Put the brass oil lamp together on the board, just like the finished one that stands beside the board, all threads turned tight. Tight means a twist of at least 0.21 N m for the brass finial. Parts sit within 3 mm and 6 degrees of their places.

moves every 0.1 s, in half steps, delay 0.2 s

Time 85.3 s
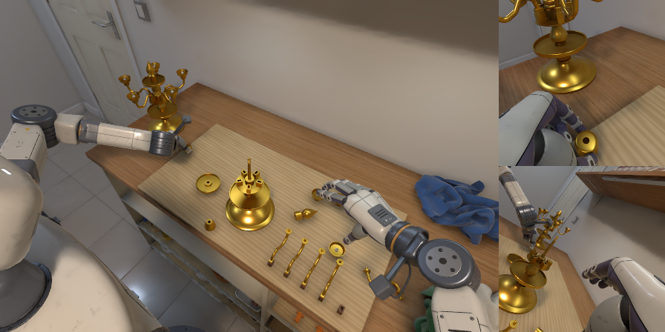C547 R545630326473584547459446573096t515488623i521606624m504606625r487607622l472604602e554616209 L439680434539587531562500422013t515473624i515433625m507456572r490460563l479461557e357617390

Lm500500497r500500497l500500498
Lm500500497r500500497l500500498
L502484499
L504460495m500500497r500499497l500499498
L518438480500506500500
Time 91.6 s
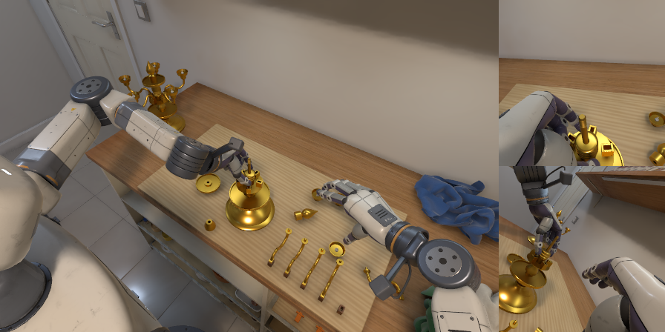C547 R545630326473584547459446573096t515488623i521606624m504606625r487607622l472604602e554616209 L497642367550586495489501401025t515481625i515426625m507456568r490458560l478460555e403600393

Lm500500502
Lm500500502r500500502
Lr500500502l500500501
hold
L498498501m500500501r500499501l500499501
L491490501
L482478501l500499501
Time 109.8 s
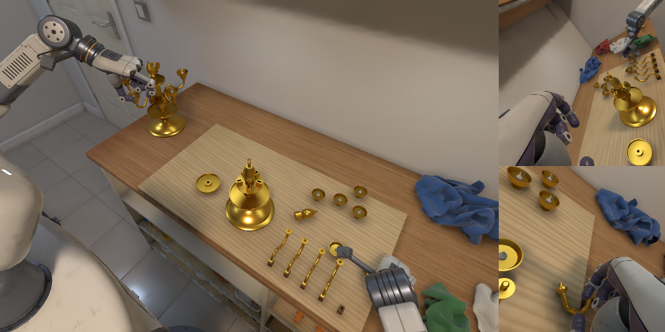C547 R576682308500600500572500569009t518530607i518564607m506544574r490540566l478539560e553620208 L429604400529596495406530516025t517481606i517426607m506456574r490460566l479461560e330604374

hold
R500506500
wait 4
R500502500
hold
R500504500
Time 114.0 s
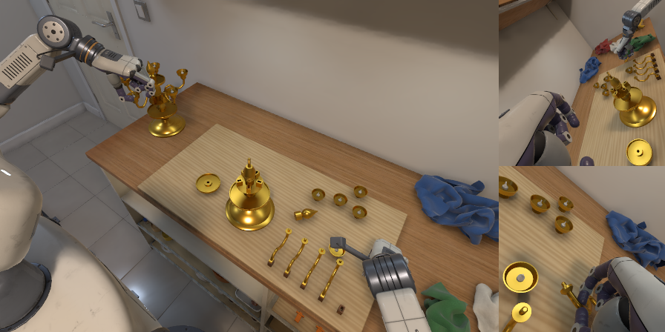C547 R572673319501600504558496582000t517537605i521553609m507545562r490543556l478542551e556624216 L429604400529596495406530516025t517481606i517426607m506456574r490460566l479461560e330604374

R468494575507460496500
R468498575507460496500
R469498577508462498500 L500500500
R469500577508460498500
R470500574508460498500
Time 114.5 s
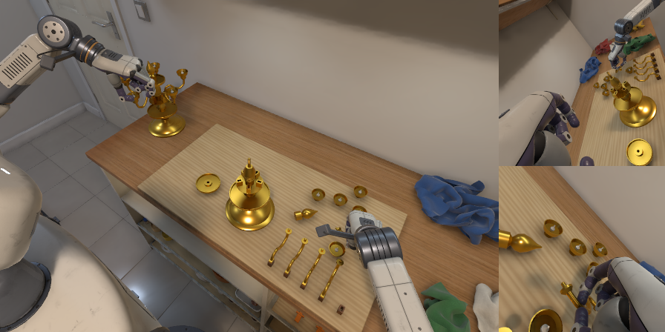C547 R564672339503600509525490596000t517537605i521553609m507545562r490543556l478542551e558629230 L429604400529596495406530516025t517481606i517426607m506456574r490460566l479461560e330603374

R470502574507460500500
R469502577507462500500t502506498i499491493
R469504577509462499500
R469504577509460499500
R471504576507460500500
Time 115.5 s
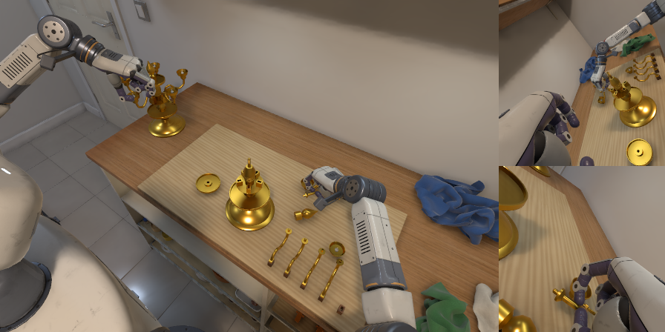C547 R548674379492597521458478588000t518536606i525551607m507545562r490543556l478542551e552638271 L429604400529596495406530516025t517481606i517426607m506456574r490460566l479461560e330603374

R473508568507466500500
R479514555506474499500
R488526531503484498500
R496532512t503506497i496494495
R500538500t502503499i495497498
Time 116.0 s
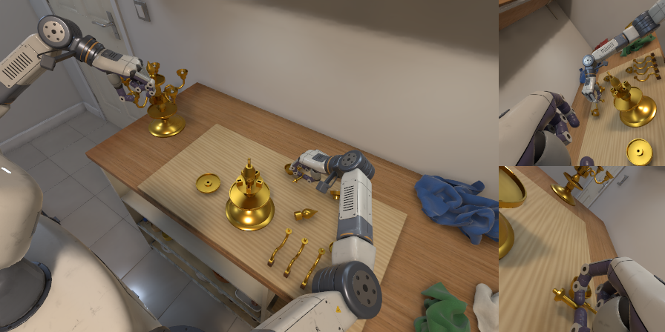C547 R541676396485596523434473570000t518536606i525551607m507545562r490543556l478542551e540636294 L429604400529596495406530516025t517481606i517426607m506456574r490460566l479461560e330603374

R502534499t501503499m500499501r500500501
R500522500i496497498m500499502r500499501l501499501
Ri499497498
Rr500500501
hold
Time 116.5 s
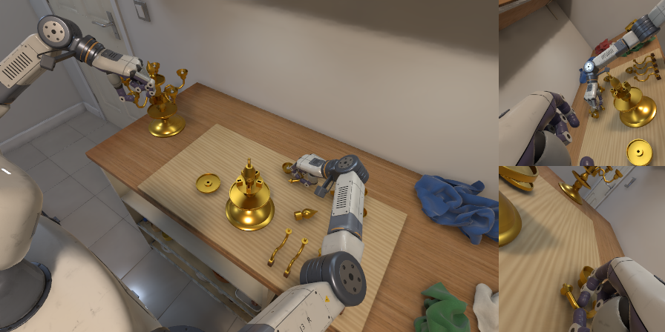C547 R540683396485596523433473569000t519535607i519553608m507544564r490542557l478541552e538639295 L429604400529596495406530516025t517481606i517426607m506456574r490460566l479461560e330603374

Rt500505498
hold
Rt500505497r500500499
hold
R502504499m500500499l500501499
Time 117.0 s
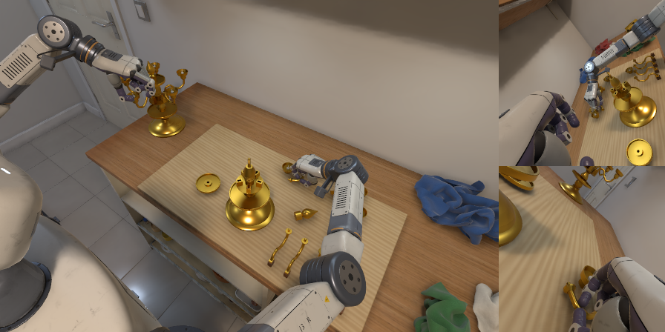C547 R540683396486596523433473569000t519535607i519553608m507544564r490543557l479541552e538639295 L429604400529595495406530516025t517481606i517426607m506456574r490460566l479461560e330603374

R502506499i501496498
R500508500t500505497m500501499r500501499
R498506501
R498508501
R500508500t500506497
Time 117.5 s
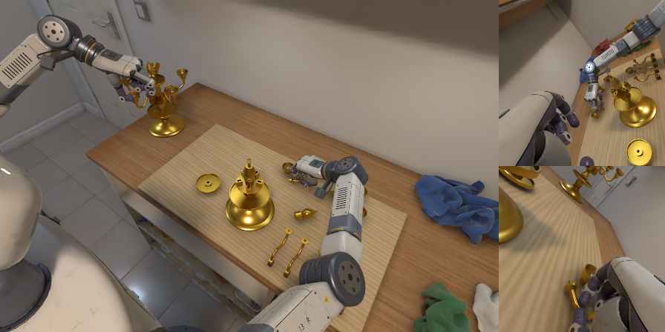C547 R541684396486596523433473569000t519535606i519553608m507545563r490543556l478542551e537639295 L429604400529595495406530516025t517481606i517426607m506456574r490460566l479461560e330603374

R500500500
Ri501495498
Rt500507496
hold
hold
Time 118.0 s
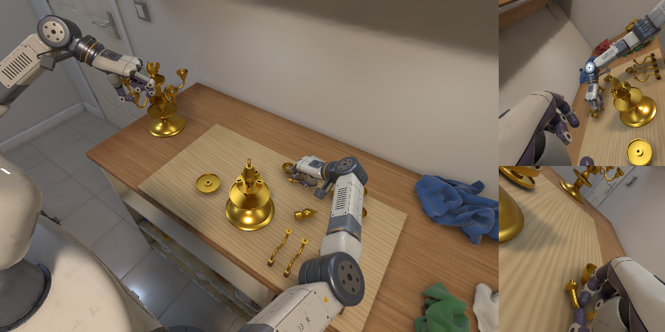C547 R541685396486596523433473569000t519535606i520553608m507545563r490543556l478542551e537639295 L429604400529596495406530516025t517481606i517426607m506456574r490460566l479461560e330603374

hold
hold
Rt500503499i500498499
Rt500499500i500501500
Rt500497500i500502500
Rt500495500i500504500
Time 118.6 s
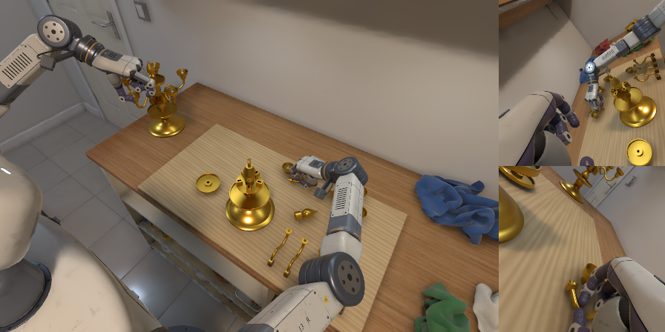C547 R541685396485596523433473569000t519535607i520553608m507545563r490543556l478542551e537639295 L429604400529595495406530516025t517481606i517426607m506456574r490460566l479461560e330603374

Rt499493500i499510500m500499503r500498502l500499502
Rt499493501i499508500m500499506r500499503l501498503
R503504501t498493501m500500506r500498507l501498505
Ri499501500m500500506l500499504
Ri499501500m500499505r500500503
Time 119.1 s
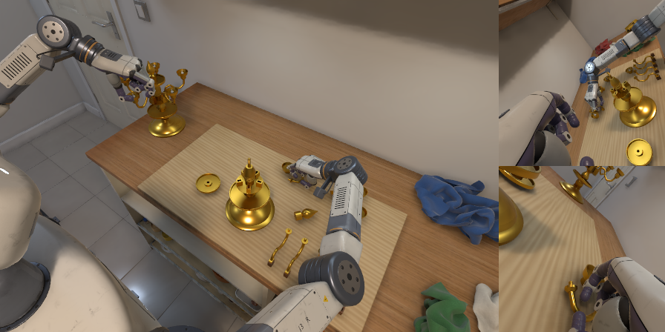C547 R540684396486596523433473569010t518529606i519563608m507544568r490541560l479540554e537639295 L429604400529595495406530516025t517481606i517426607m506456574r490460566l479461560e330603374

Rr500500502l500500502
Ri499500500m500500502r500500502
Rl500500502
Rr500499501
R503502498t498495501i500503500r500499501l501500501
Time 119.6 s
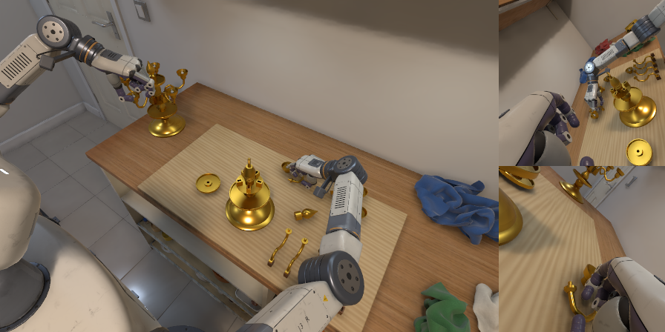C547 R540684396486596523433473569011t518528606i518563608m507544574r490541565l478540558e537639296 L429604400529595495406530516025t517481606i517426607m506456574r490460566l479461560e330603374

R507482491t498494501
R511462487499502503500i500502500
R512450486498512501500t500501500
R507456489497522499500t501505500
R503474493497532499500t501505500
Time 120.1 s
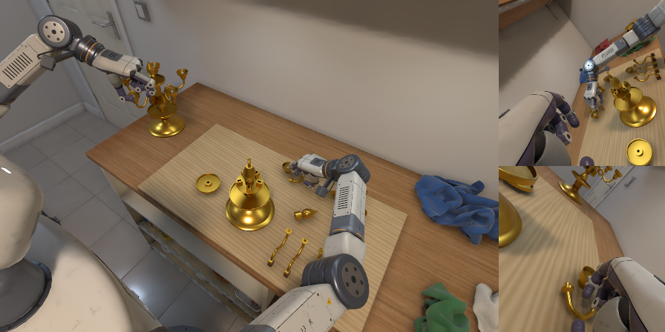C547 R542679395485596523434473571018t516522607i518566608m507544574r490540566l479540559e541638291 L429604400529595495406530516025t517481606i517426607m506456574r490460566l479461560e330603374

R500492500496536500500
R499502503496538500500t501502499
R499500503496538500500
R499500503496538500500e517488478
R499500503495538499500
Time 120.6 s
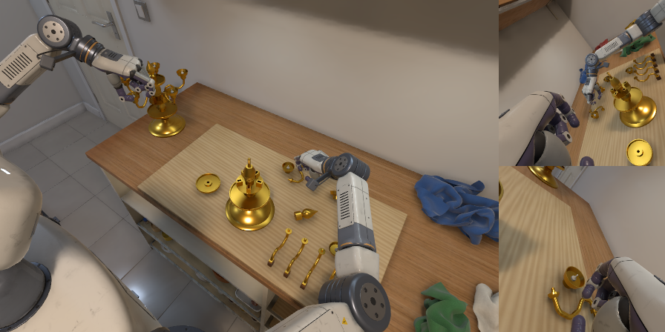C547 R543675394493597522458477588012t517528606i518566608m507544574r490540566l479540559e547639282 L429604400529595495406530515025t517481606i517426607m506456574r490460566l479461560e330603374

R499500503495538499500
R498500504496538500500
R499500503496538500500
R499500503496538500500
R499500503494540501500
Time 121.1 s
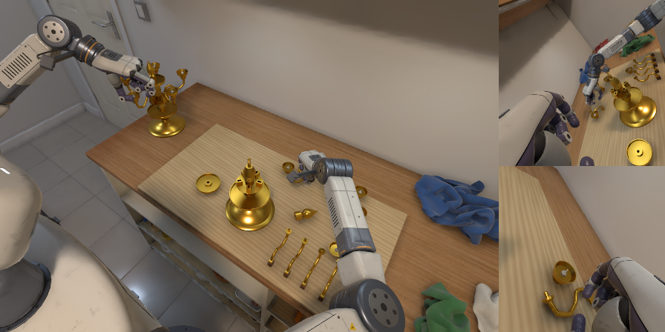C547 R543675394501598519492481598011t518528606i518566608m507544574r490540566l479540559e549636280 L429604400529595495406530516025t517481606i517426607m506456574r490460566l479461560e330603374

R498500504495540503500
R500500504497538502500
R500500504496538500500
R499500503496538500500
R499498503495538503500
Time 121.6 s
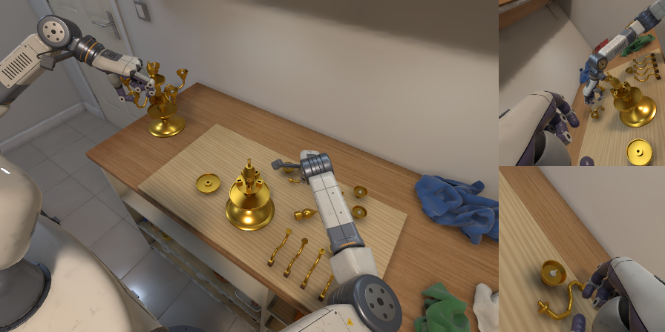C547 R543675395505599514522485596011t518528606i518566608m507544574r490540566l479540559e547636283 L429604400529595495406530516025t517481606i517426607m506456574r490460566l479461560e330603374

R499500503495538503500
R500500504495538503500e484494528
R502502503497538502500
R502500503497540502500
R499502503495538503500
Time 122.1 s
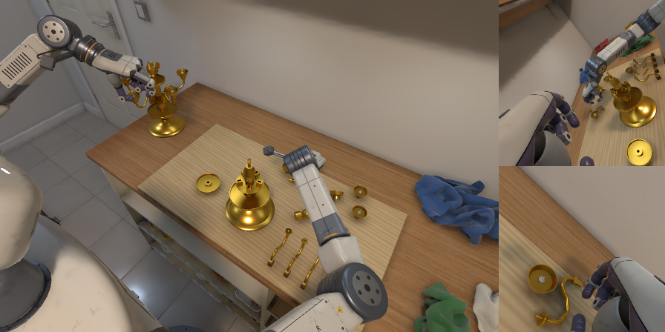C547 R543675395506599509554490584011t518528606i518566608m507544574r490540566l479540559e543636289 L429604400529596495406530516025t517481606i517426607m506456574r490460566l479461560e330603374

R499500503496538505500
R501500502498538504500
R502500503498538504500
R502500503498538504500
R502500503498538504500
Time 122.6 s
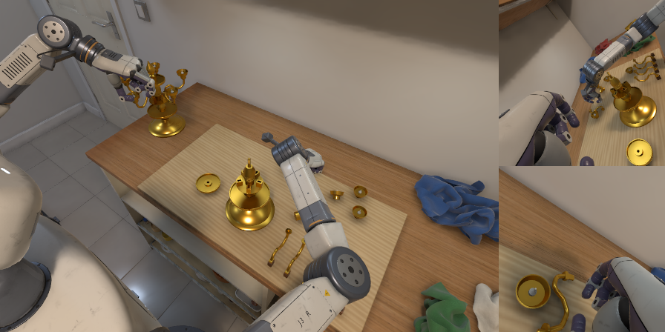C547 R543675396504600504581494558011t518528606i518566608m507544574r490540566l479540559e537636297 L429604400529596495406530516025t517481606i517426607m506456574r490460566l479461560e330603374

R501500502498538504500
R499502503498538504500e471484534
R499502503498536504500
R501500502498532504500
R501500502498524504500
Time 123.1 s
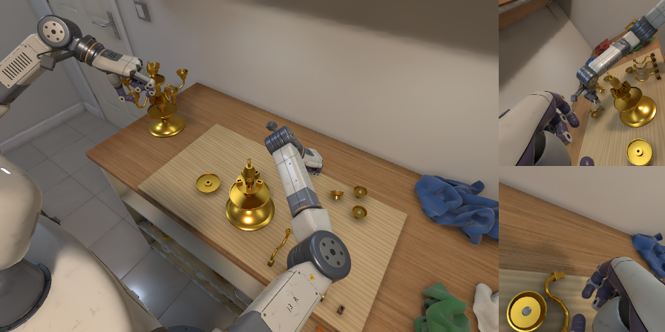C547 R544675396501600501595498531011t518528606i518566608m507544574r490540566l479540559e530633306 L429604400529596495406530516025t517481606i517426607m506456574r490460566l479461560e330603374

R501500502498516501500
R500500500498508501500
R500500500500504500500
hold
hold
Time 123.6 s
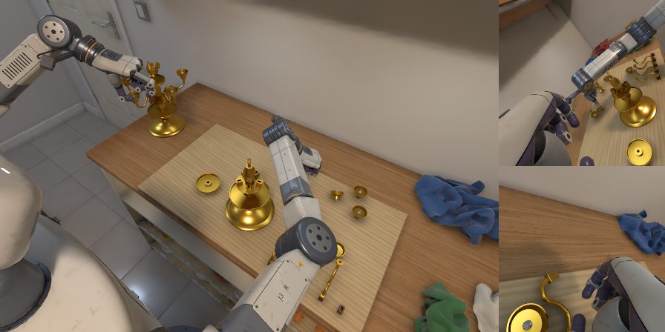C547 R544675397499600500599501515011t518528606i518566608m507544574r490540566l479540559e526632309 L429604400529596495406530516025t517481606i517426607m506456574r490460566l479461560e330603374

hold
R499504503500506500500
R500508504500512500500
R501510509500516500500
R501510509500518500500
